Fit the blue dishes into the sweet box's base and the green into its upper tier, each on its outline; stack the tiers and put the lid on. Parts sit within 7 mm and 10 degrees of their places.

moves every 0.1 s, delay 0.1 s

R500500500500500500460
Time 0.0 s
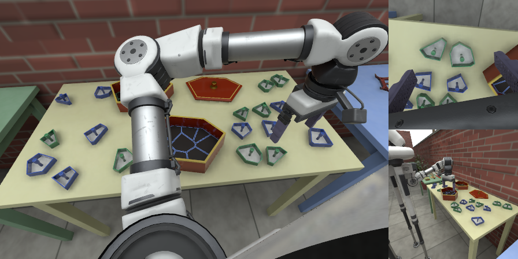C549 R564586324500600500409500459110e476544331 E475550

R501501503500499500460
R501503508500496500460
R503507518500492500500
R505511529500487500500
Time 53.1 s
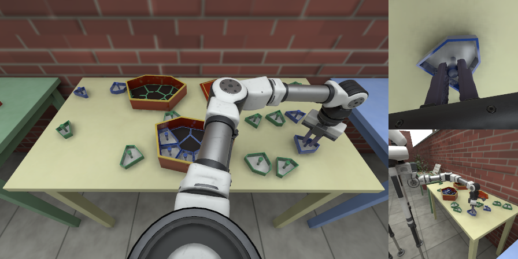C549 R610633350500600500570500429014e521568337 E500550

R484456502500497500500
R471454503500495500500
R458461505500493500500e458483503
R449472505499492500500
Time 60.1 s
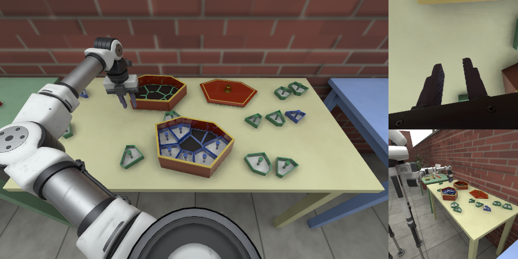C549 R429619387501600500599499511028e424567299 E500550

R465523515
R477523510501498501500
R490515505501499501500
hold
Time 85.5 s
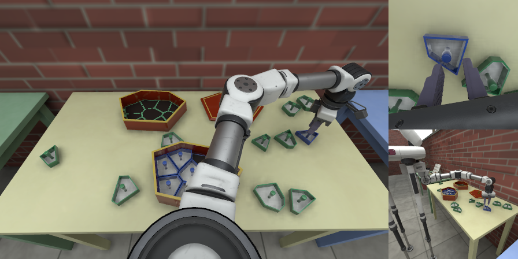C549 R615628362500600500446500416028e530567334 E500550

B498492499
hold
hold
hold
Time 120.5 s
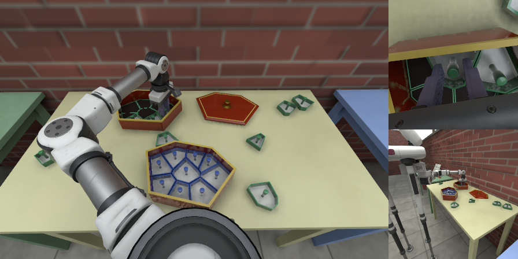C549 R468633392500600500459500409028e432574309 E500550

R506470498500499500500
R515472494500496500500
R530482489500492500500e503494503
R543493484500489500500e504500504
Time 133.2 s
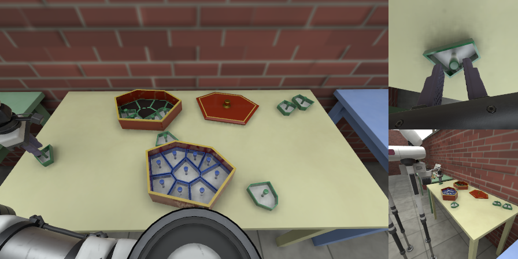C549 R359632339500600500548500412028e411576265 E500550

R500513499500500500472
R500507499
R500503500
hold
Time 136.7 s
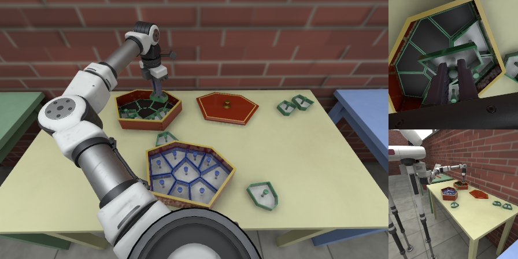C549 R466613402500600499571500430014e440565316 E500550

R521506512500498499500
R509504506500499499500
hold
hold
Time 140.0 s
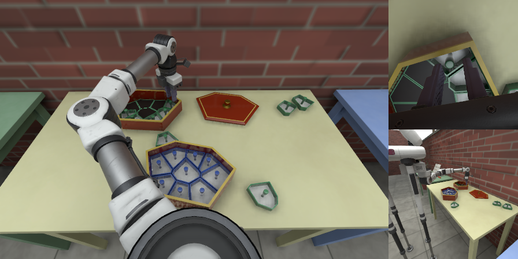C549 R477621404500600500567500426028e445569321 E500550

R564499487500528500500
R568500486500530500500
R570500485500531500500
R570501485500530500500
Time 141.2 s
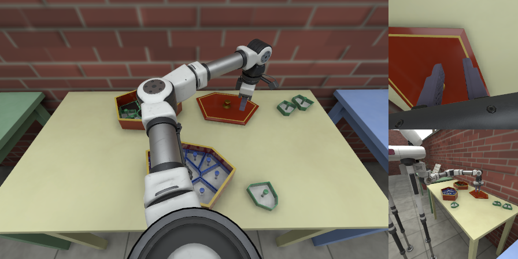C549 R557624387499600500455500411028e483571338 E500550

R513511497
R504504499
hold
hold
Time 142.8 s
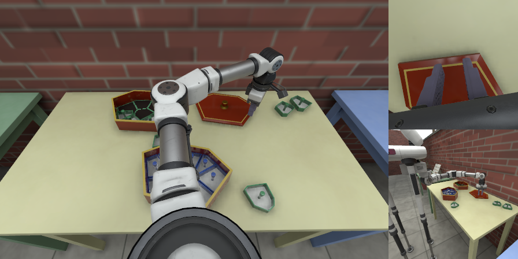C549 R562628386500600500448500414028e487573339 E500550

B515462499
B516459499
B517457499
B517456500
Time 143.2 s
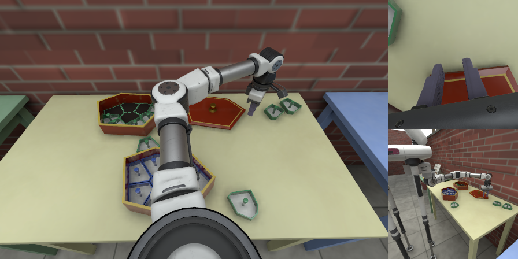C549 R561628386500600500448500414028e486573339 E500550

B517457500
B516460500
B515464500
B513468500
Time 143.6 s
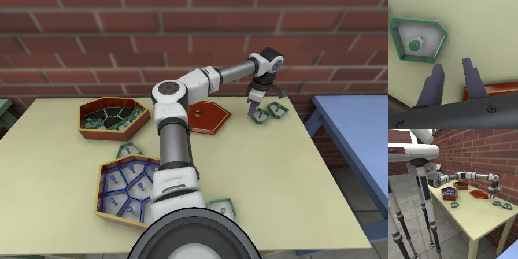C549 R561628386500600500448500414028e487573339 E500550

B510474500
B507480499
B505488499
hold
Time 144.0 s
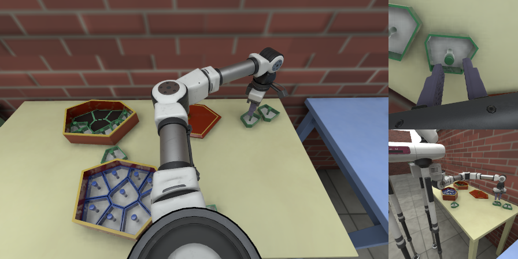C549 R561628386500600500448500414028e486572339 E500550

hold
hold
hold
hold
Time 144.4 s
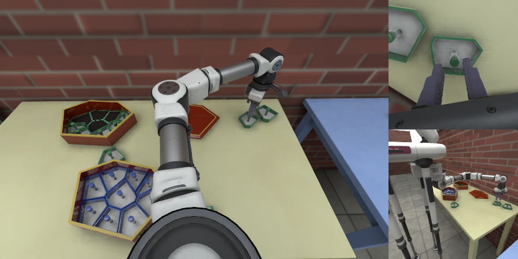C549 R561628386500600500448500414028e486573339 E500550

hold
hold
R500502500
R499505500
R499513500
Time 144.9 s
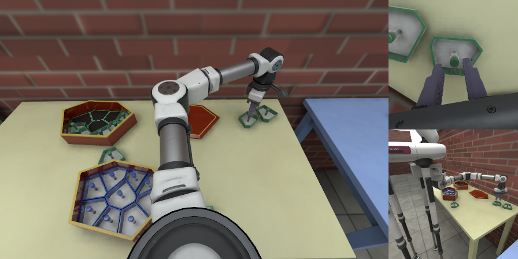C549 R561629386500600500448500414028e485573339 E500550

R498518500
R499518500
R499513500500500499472
R500507500
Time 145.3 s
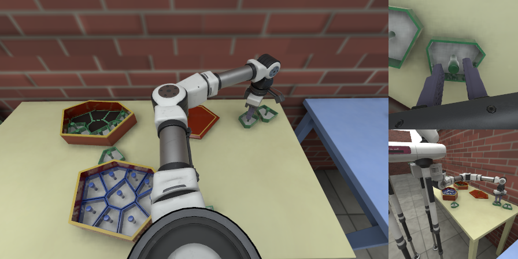C549 R561635386500600500448500414028e485576338 E500550

R499503500500500500500
R500501500
hold
hold
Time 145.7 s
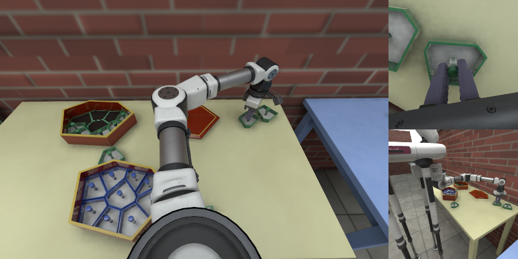C549 R561636386500600500448500414014e485576338 E500550

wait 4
R501500499
hold
hold
hold
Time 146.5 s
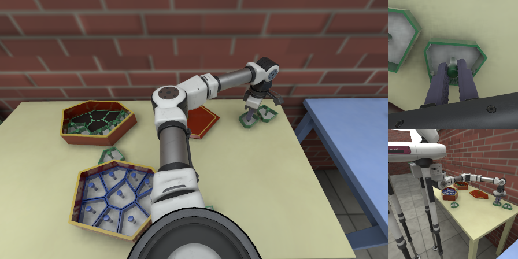C549 R561636386500600500448500414014e485576338 E500550

R500495500
R500487500
R498473500
R494461500500499500500
R483455501500498500500
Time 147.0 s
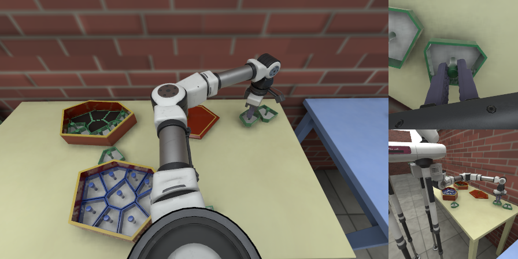C549 R561631386500600500448500414014e485574338 E500550

R470456501500496500500
R456466502500495500500
R446478502499494500500
R441490502499493500500
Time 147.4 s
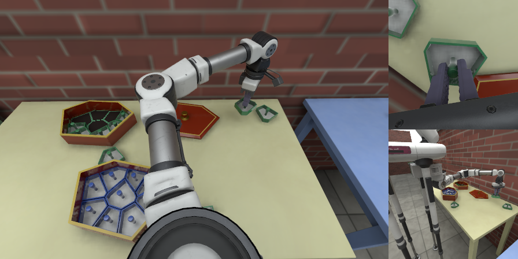C549 R547614387500600501453501412014e472565335 E500550

R441497502500493500500
R441500502500493500500
R441500502500493500500e462505480
R441500502500493500500
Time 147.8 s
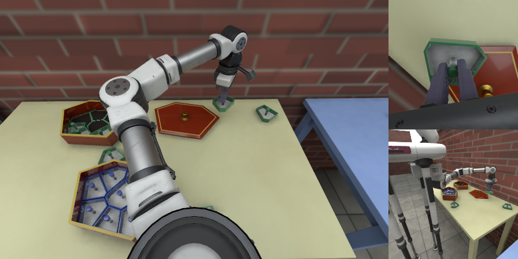C549 R523612387500600500462500407014e454565327 E500550

R441500501500493501500
R440500502500493501500
R441500502499493500500
R441500502499493500500
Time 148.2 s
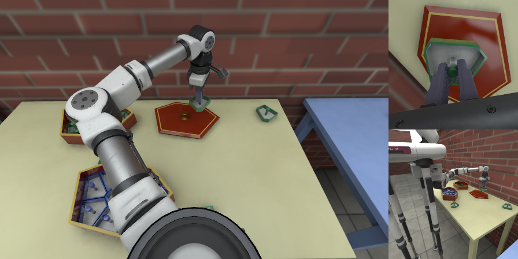C549 R499612388500600501471501404014e442566318 E500550

R441499502500493500500
R440499502500493501500
R441500502500493500500
R441500501500493500500
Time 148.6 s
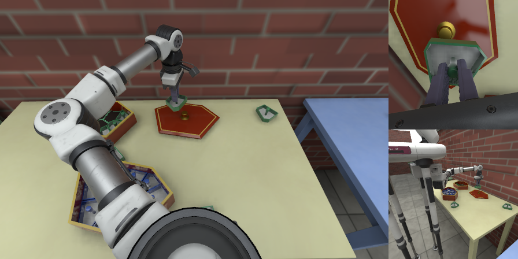C549 R475612389500600500481500402014e433566310 E500550

R441500501500493500500
R441500502500493501500
R441500502500493501500
R441500502500493501500
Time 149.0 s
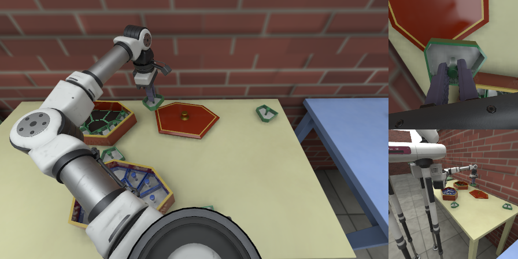C549 R452612390500600500490500400014e428566303 E500550

R440499502500493500500
R441500502501493500500
R441500502501493500500
R444502502500493501500
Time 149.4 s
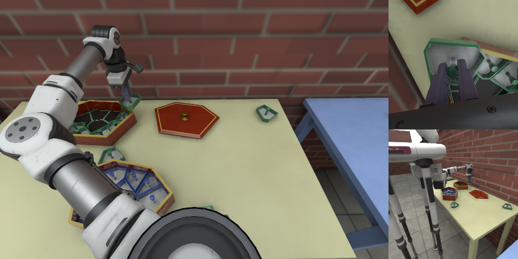C549 R428612390501600500500500400014e426565301 E500550

R449504502500494501500
R462506501500495501500
R475506501
R489504501
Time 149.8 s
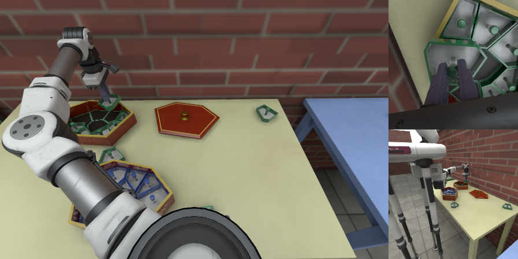C549 R409614391500600500508500400014e428566304 E500550

hold
hold
hold
hold
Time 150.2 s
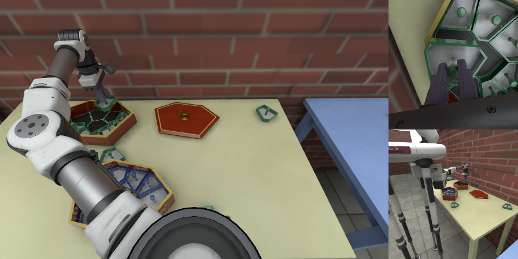C549 R407615391500600500508500400014e428566304 E500550

R500506499
R500512498
R499517498
R499517500
R500518501
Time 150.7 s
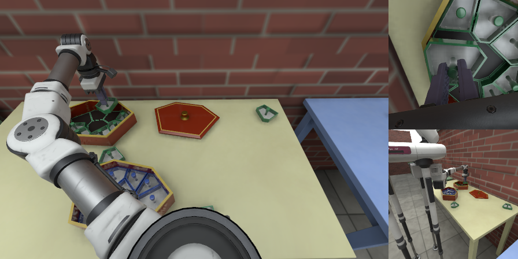C549 R407618391500600500508500400014e427568303 E500550

R501518501
R500518500
R500517500
R501515500
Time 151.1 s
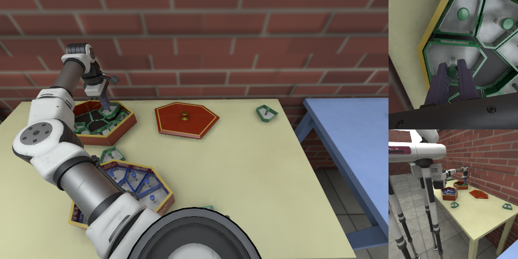C549 R407627391500600500508500400014e427572303 E500550

R503513500
R503511500
R501509500
R500505500
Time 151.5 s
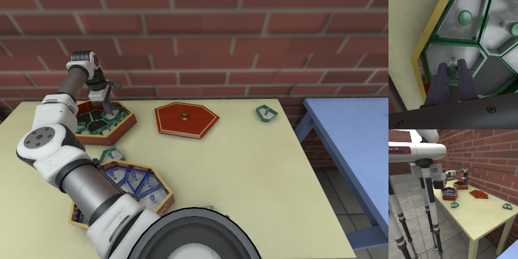C549 R408632391500600500508500400014e427574303 E500550

hold
hold
R500501500500500500514
hold
hold
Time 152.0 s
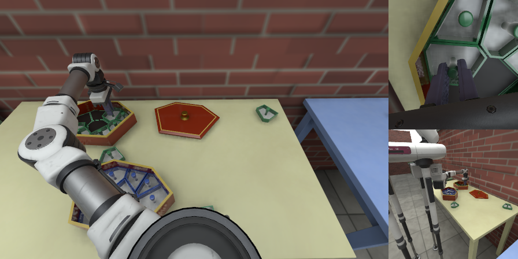C549 R408633391500600500508500400014e427575303 E500550

R500498500
R500488500
R501476500
R507471500
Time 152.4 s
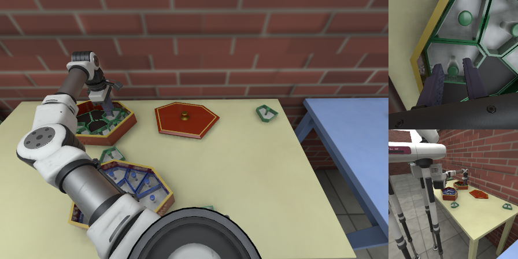C549 R408628391500600500508500400028e427573303 E500550

R516472501e500490500
R531482502500501500500
R545493502500502500500
R555499501500502500500
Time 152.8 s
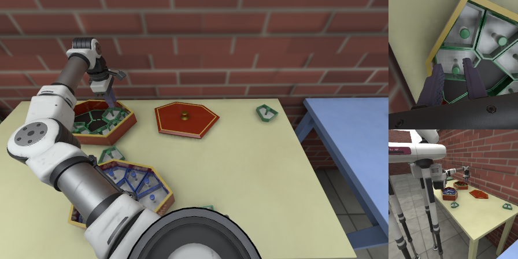C549 R419620391500600500507500400028e426570302 E500550

R559500501500502500500
R561500502500502499500
R561500502500502499500
R561500502500502499500
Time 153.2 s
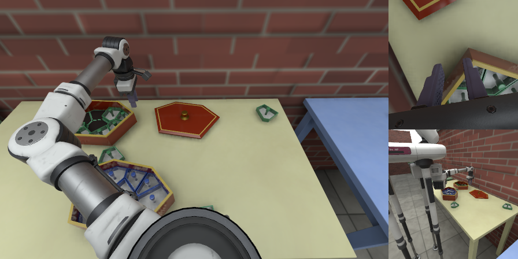C549 R443620392500600501504501400028e428570304 E500550

R561500502499502500500
R561500503499502500500e515503518
R561500502500502500500
R560500502500502499500
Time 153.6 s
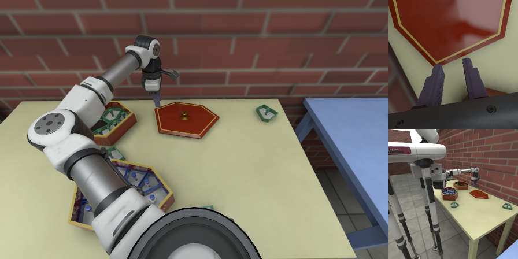C549 R468621393499600500502500400028e433571310 E500550

R560500502500502499500
R561500502500502500500
R561500502500502500500
R560500502500502500500
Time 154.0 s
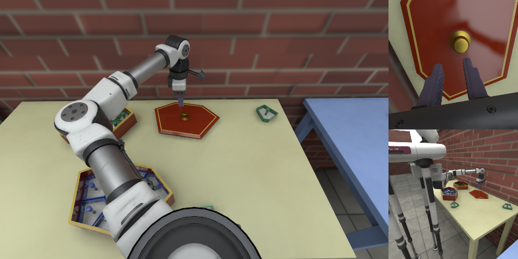C549 R492621394500600500499500400028e443570319 E500550

R560500502500502500500
R560500502500502500500
R561500502500502499500
R560500502500502499500
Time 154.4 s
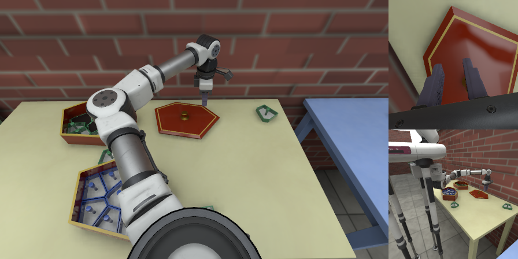C549 R517621394500600500496500400028e456569328 E500550

R561500502500502500500e542502520
R561500503500502500500
R561500503500502500500
R560500502501502500500
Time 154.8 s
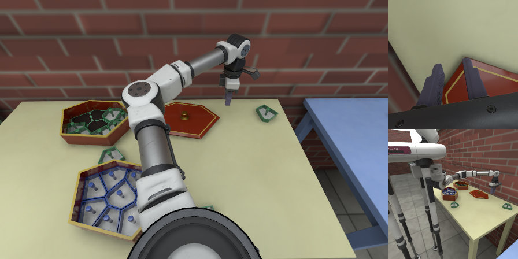C549 R538621395500600499494499400028e470570334 E500550

R560500502501502500500
R560500502
R560501502500502500500
R558507502
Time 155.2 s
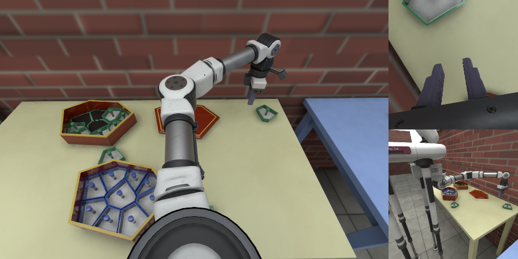C549 R566621396499600500491500400028e496569339 E500550

R552514502501502500500
R539518502
R525517501500501499500
R511511501
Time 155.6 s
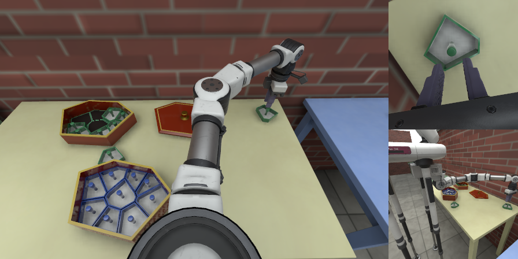C549 R582627396500600500489500401028e514572339 E500550

R503505500
hold
R500500500
hold
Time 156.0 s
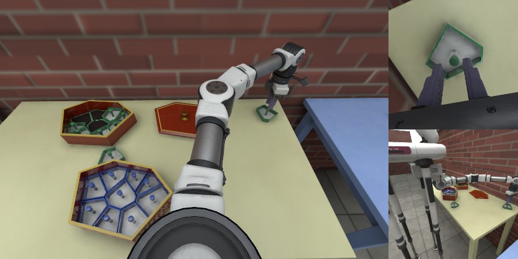C549 R583628397500600500489500401028e515572338 E500550

hold
R500501500
R500504499
R500512499
